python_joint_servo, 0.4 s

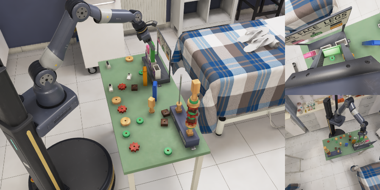R joints 22 48 61 -15 48 32, 643 -282 1006, 29 -32 -90, -73 -68 1, 51. Torso joints 527. Base. Camera -528 -1029 1934, 59 42 -69, 55 -83 -4
arm.servo_j([0.386, 0.839, 1.070, -0.256, 0.837, 0.565])
arm.gripper.move(0.051)
torso.move(0.527)
base.move(0.000, 0.000, 0.000)

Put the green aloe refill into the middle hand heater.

arm.servo_j([0.328, 0.940, 0.942, -0.237, 0.851, 0.525])
arm.gripper.move(0.047)
